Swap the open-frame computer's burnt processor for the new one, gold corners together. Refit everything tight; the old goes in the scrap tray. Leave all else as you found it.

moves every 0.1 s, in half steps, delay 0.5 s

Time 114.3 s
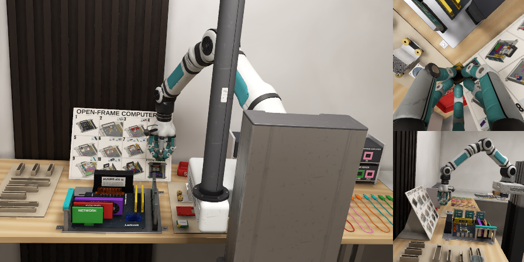C520 R484669649500600500500500600022t500480646i521494647m510515646r489515646l483495647e527548578

R568520572500504500500
R559546561501504502500
R536572537503504501500
R515582514
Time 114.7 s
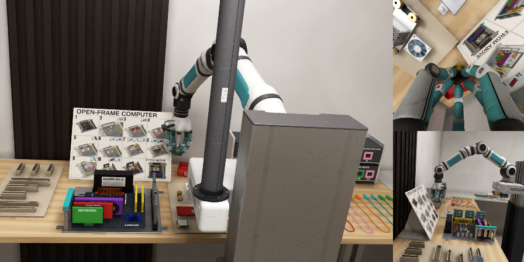C520 R500669667500600499504501600022t500480646i521494647m510515646r489515646l483495647e535555587

R503556501502500499500
R502518499
hold
hold
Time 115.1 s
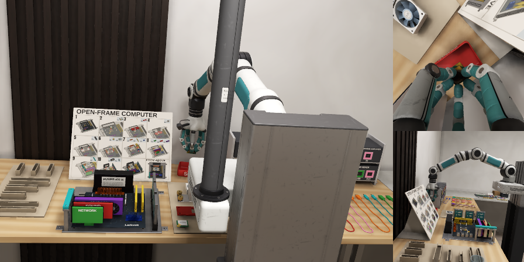C520 R514677681499600499508501600022t500480646i521494647m510515646r489516646l483495647e540570594

R504520495
R507544491500498500500
R507550491
R505538493501498502500
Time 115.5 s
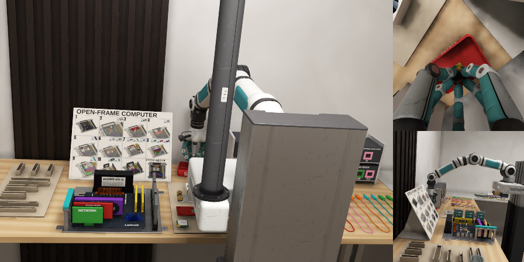C520 R514687682500600500508500600022t500480646i521494647m510515646r489515646l483495647e540575596

R504522495
R502512496
R502508499
R502508499
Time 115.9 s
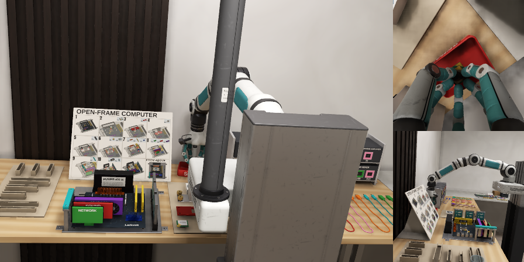C520 R515693681500600500507500600022t500480646i521494647m510515646r489515646l483495647e539580597

hold
hold
hold
Rt500503499r502497498l504501498
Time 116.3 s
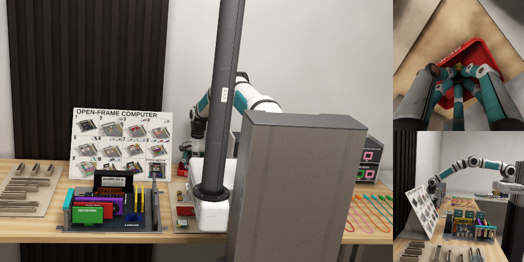C520 R515698681500600500507500600022t500480646i521494647m510515646r489515646l483495647e540582597

Rt500501500i497500499m501499500r501499499l501500499
Rt500499500i500499499m503502500r499501500l497499499
Rt500498501i500499500m503503501r498502501l496498500
R501490497
R501476497t500499500r499502500
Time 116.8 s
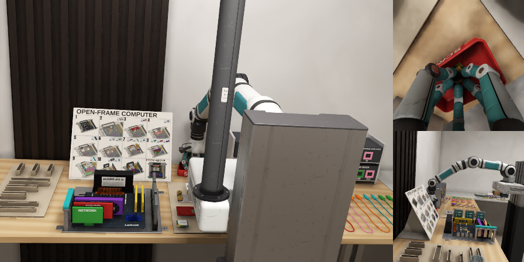C520 R515699681500600500507500600022t500480646i521494647m510515646r489515646l483495647e540583597

R502458499
R502442499
R503430489
R501418474
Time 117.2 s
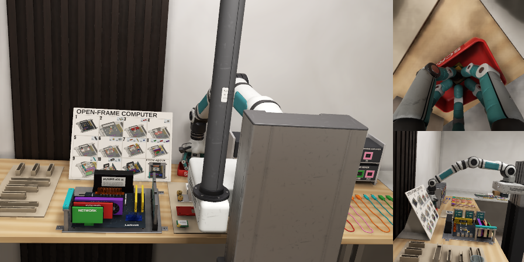C520 R515699681500600500507500600026t500478647i521493647m512517647r488517647l480494646e540582597

R500430449500498500500
R496462419500496500500
R497488400499494498500
R497496395499494498500
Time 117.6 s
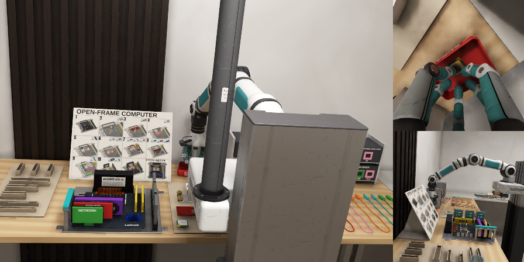C520 R515688680500600500507500600027t500478646i521493647m513518647r487518646l479493647e540573595

R496498394498494501500
R496498394498494501500
R497498395
R497498395500496500500
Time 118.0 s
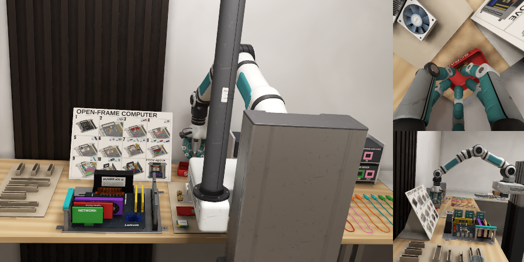C520 R514678668500600501505499600027t500478646i521493647m513518647r487518646l479493647e540557589

R497498395500494500500
R497498395498494501500
R497500395497494499500
R497500395497494499500
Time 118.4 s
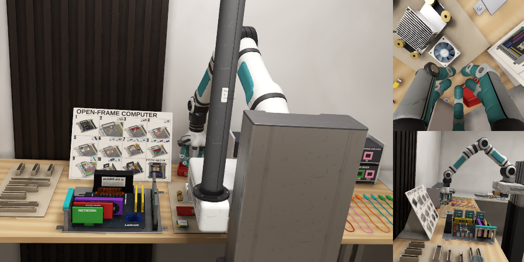C520 R512678642500600501500499600027t500478646i521493647m513518647r487518646l479493647e538540577

R494498395500494500500
R496498394500496500500
R497498395498496501500
R497498395498494501500
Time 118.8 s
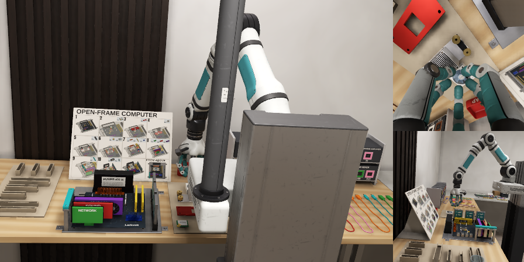C520 R511678619500600501496499600027t500478646i521493647m513518647r487518646l479493647e536531568

R497500395498494501500
R497502395500494500500
R496520410500496500500
R496550430498496501500
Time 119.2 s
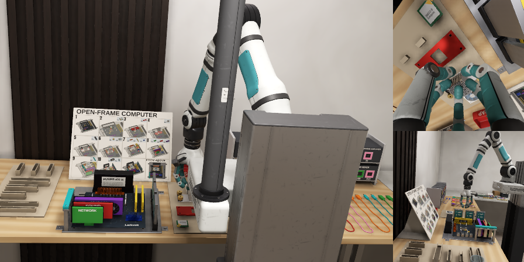C520 R509678596500600501492499600027t500478646i521493647m513518647r487518646l479493647e534524558

R501552458
R502526483
R502504496
hold
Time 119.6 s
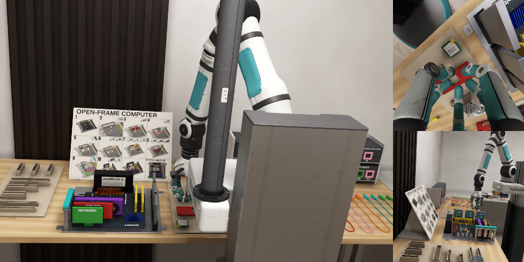C520 R508680575500600501488499599027t500478646i521493647m513518647r487518646l479493647e530521549

hold
R501526502
R501548502
R501540502
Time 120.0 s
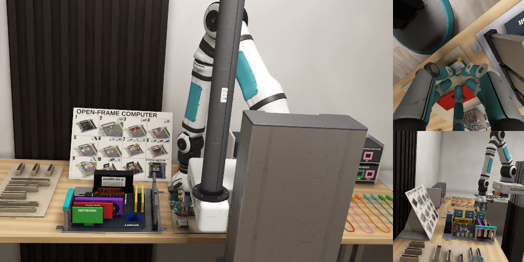C520 R507687569500600500487500599027t500478646i521493647m513518647r487518646l479493647e525525552

R500516500500500500500
R503506498
R503506498
R502508499
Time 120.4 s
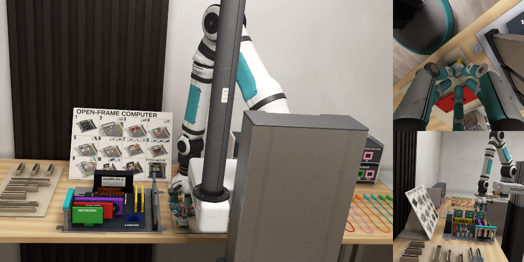C520 R507693570500600500487500599027t500478646i521493647m513518647r487518646l479493647e521530556

R502506499
R502502499
R502500499
hold
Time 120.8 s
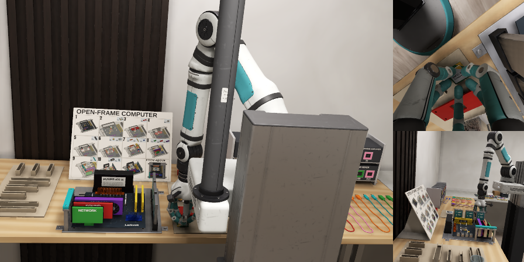C520 R507696570500600500487500599027t500478646i521493647m513518647r487518646l479493647e519533558

hold
Rt500503500i496501500m498497500r501497500l503501500
Rt500504500i495502500m497495500r502496500l505502500
Rt500504500i495502500
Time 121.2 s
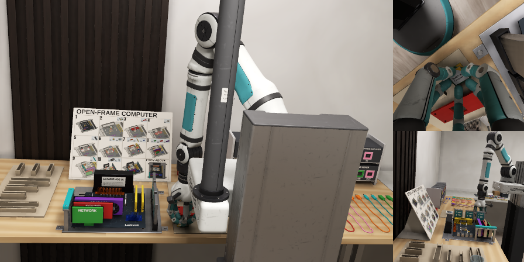C520 R507697570500600500487500599027t500478646i521493647m513518647r487518646l479493647e519533558

Rt500504500m499499499r503496500l504501500
Rt500502499i494502497m497495497r503496498l505502497
Rt500502498i494502496r503496497
hold
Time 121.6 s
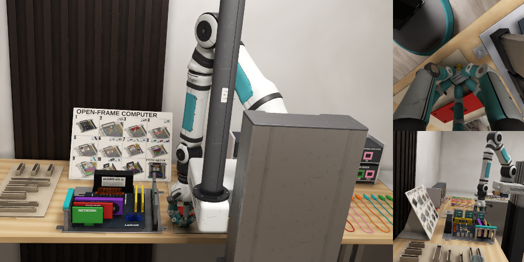C520 R507697570500600500487500599025t500480646i520494647m512517647r488517646l480493647e519533558

Rm497495497
hold
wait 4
R502498499
hold
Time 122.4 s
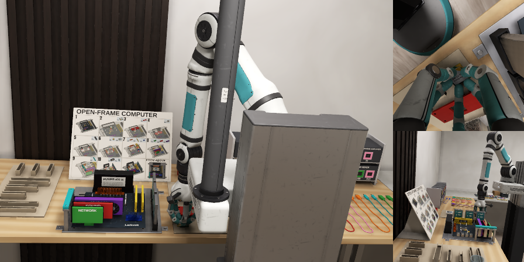C520 R507697570500600500487500599021t500481646i519494647m510516647r490516646l481494647e519533558

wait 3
R503496498
hold
R502494499
R502490499
R501488497502498499500
R501486497
R501472497
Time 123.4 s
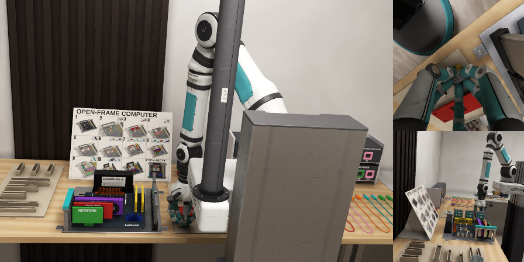C520 R507696570500600500487500599021t500480646i519494647m509515646r490515646l481495647e519533558

R502460499
R503472498
R502490499
hold
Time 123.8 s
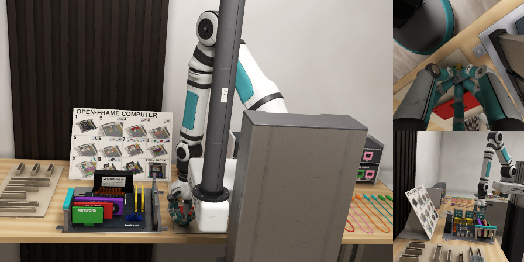C520 R507694570500600501486499599021t500480646i519494647m509515646r490515646l481495647e520532557

hold
hold
hold
R502452499
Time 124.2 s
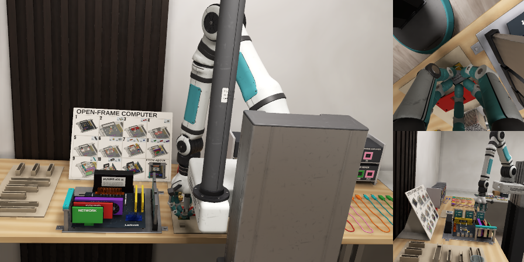C520 R507689570501600501486499599021t500480646i519494647m509515646r490515646l481495647e523527553

R498410501
R478406506
R452428517
R425460530
R409488535
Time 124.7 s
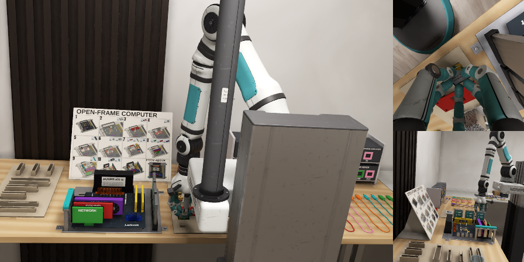C520 R507688570501600500486500599021t500480646i519494647m509515646r490515646l481495647e526524551

R404500538
R402500539
R404498538
R403498536
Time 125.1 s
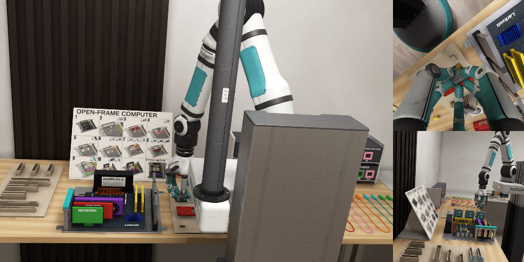C520 R502671572500600501486499599021t500480646i519494647m509515646r490515646l481495647e533516542

R403498536
R403498536
R403496536
R405500535
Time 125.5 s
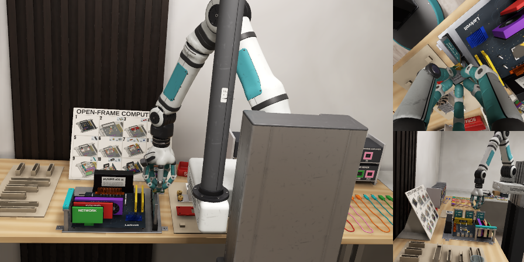C520 R478670581501600501486500599021t500480646i519494647m509515646r490515646l481495647e521524546

R413516533
R427536529
R455558517
R481570507
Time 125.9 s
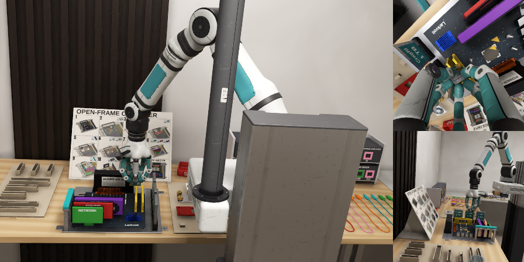C520 R456670590501600500486500599021t500480646i519494647m509515646r490515646l481495647e511534550

R496576500
R502572499
R503544498
hold
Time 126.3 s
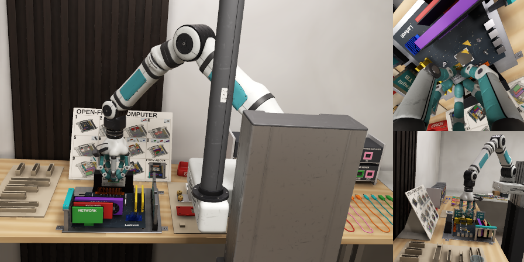C520 R440674597501600500486500599021t500480646i519494647m509515646r490515646l481495647e503544553

hold
hold
R502502499
R502508499500502500500
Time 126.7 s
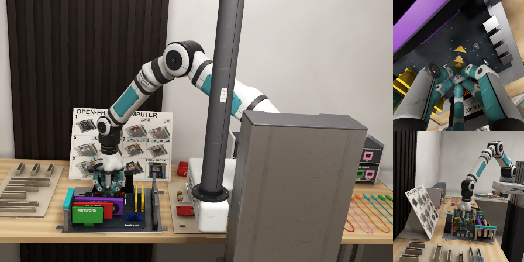C520 R437691598501600500486500599021t500480646i519494647m509515646r490515646l481495647e497556557

R503510498
R503508498
R502506499
R502504499
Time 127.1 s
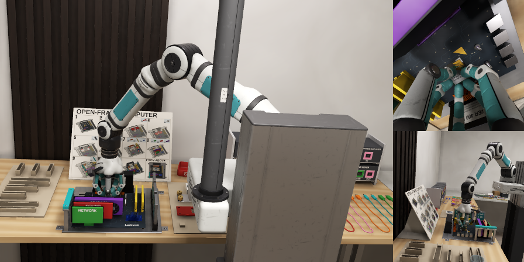C520 R437692598501600501486499599021t500480646i519494647m509515646r490515646l481495647e497557557

R502502499
R503502498
R502504499
R502504499
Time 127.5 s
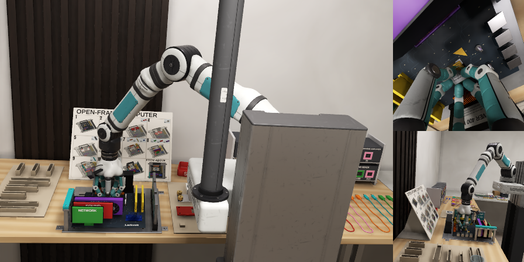C520 R437695598501600501487500599021t500480646i519494647m509515646r490515646l481495647e496559558

hold
hold
Rt500503499i495501498r500498499l505500498
Rt500500499i498500499m501499500r499500500l502499499
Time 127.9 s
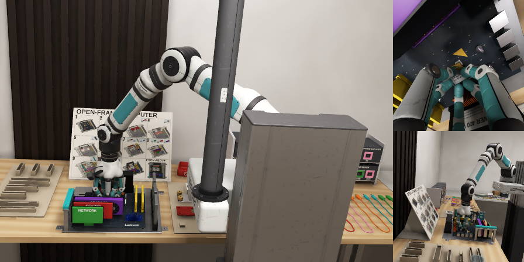C520 R437696598501600501487500599021t500480646i519494647m509515646r490515646l481495647e496560558

Rt500498500i502499499m504502500r497503500l498498499
Rt500497500i503498500m505504500r496503501l497498500
Rt500497501i504498500r497503501l497498500
Rt500496501i502499501
Ri501500500
Rt500497501
R501492497
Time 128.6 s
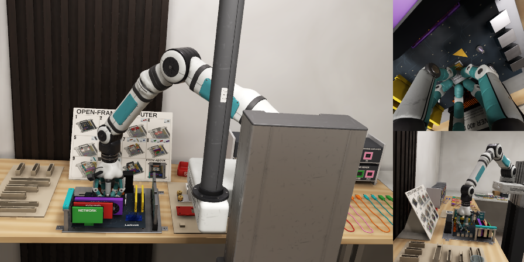C520 R437697598501600501487500599023t500480646i519494646m511515646r489516646l481494646e496560558

R502482499t500501500
R502466499
R503452498
R503456498
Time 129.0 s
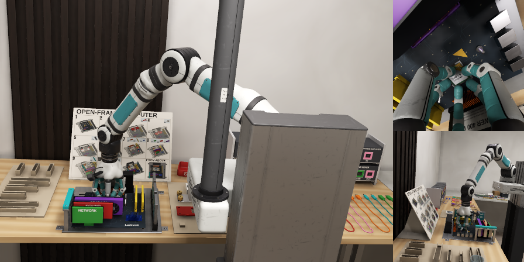C520 R437697598501600501487500599030t500476647i522493647m514519646r487518647l478493646e496560558

R502476499
R502494499
hold
hold
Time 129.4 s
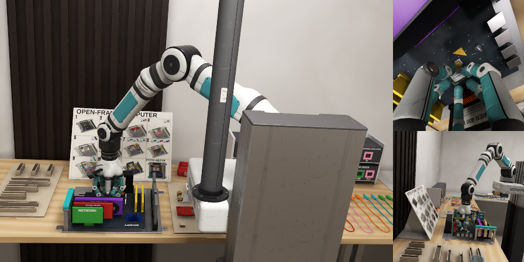C520 R437692598501600501487499599030t500477647i522493646m514519646r487518647l478493646e497556557

Rt500498500i499500500m501501500r499501500l501501500
hold
hold
Rt500498500i499500500m501501500r499501500l501500500
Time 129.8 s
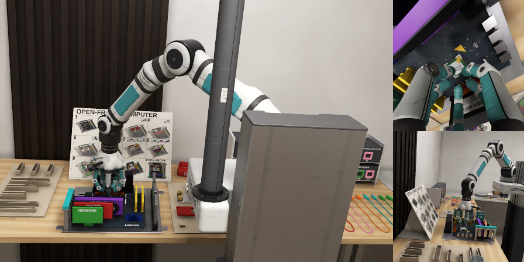C520 R437688598501600501487499599030t500477647i522493646m514519646r487518647l478493646e498554556

Rl501500500
Rl501500500
Rt500498500i499501500m501501500r499501500l501500500
Rl501500500
hold
Rt500498500i499500500m501501500r499501500l501500500
Ri499500500
hold
R502490499t500490500i495502500m503505500r497504499l505502500
R503454498r497504499
R511418498i495502500m504505500r497505499l505502500
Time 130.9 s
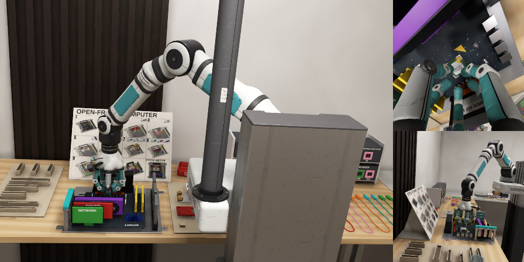C520 R437688598501600501487499599038t500471647i520494647m516522646r485521647l480493646e498554556

R533412497i495501500m504506500r496506500l505502500
R560430495i495501500m505506501r495507501l505502500
R582460494i495501499m505507500r495507501l505502499
R596484494i495502499r495507501l505501499
R603496493i496501500l504501500
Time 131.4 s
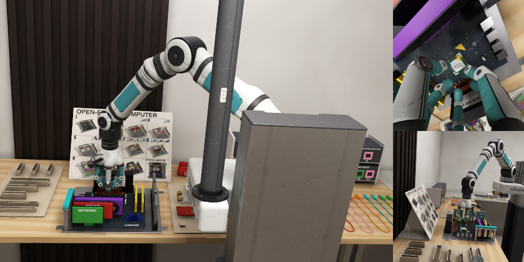C520 R437682598501600501487499599049t500462647i516495647m518525646r482524646l484495647e499552556

R603498493m501502500
R602498491
R600498492
R600498492
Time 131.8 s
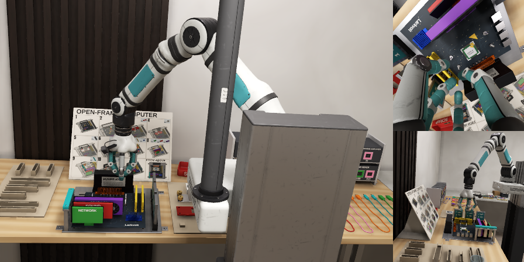C520 R454669597500600501487499599063t500461647i510497646m524533646r477532646l490497646e512535552

R603498493
R603498493
R603498493
R600500492
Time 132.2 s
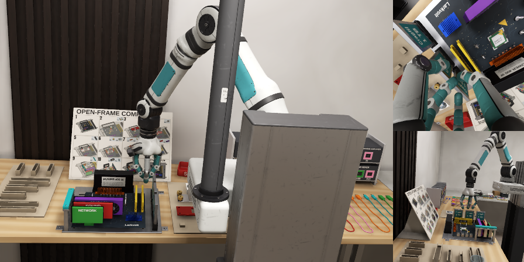C520 R473669595500600501487499599067t500461647i508497647m525534646r475535647l492497647e519528552

R600504492
R589522494500500500500
R573546494
R546570496
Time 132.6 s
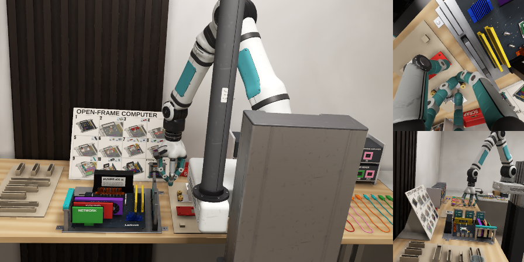C520 R495669594500600501487499599067t500461647i508497647m525535646r475535647l492498647e530522551

R520580498
R506552499
R502516499
hold
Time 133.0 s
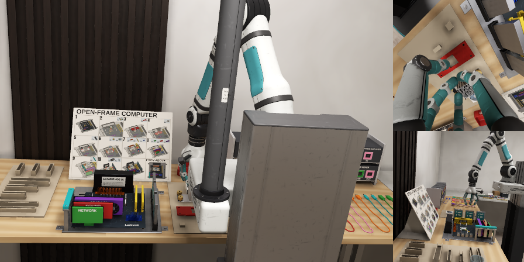C520 R516675592500600500487500599067t500461647i508497647m525535646r475535647l492498647e539520554

hold
R502526499
R502550499500498500500
R502544496
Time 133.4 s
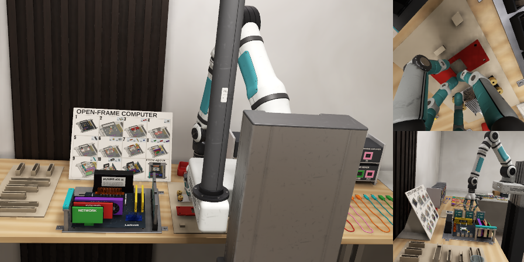C520 R519686592500600500487500599067t500461647i508497647m525535646r475535647l492498647e535527563

R502522499
R503512498
R503512498
hold
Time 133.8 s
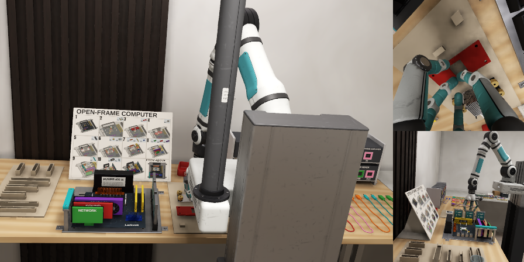C520 R519692592500600500486500599067t500461647i508497647m525535646r475535647l492498647e533531567

hold
hold
hold
Rt500511501m496495501r504494501
